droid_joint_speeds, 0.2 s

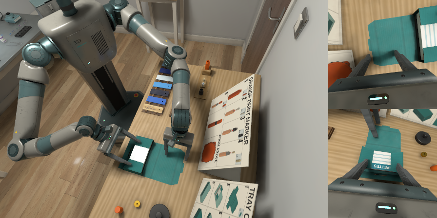R joints 44 50 -51 125 -135 73 33, 615 -199 51, 55 29 -78, 48 -88 1, 108. L joints 76 5 -78 53 -101 74 -15, 773 -55 22, 11 -28 -95, -88 -48 4, 90. Torso joints 641. Base. Camera 975 -212 867, -44 30 -84, 69 72 -10

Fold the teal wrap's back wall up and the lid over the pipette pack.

[0.00, 0.00, 0.00, 0.00, 0.00, 0.00, 0.00, 0.16, -0.02, 0.03, -0.02, 0.11, -0.04, -0.02, 0.09, 0.29, 0.000, 0.000, 0.000, 0.00]
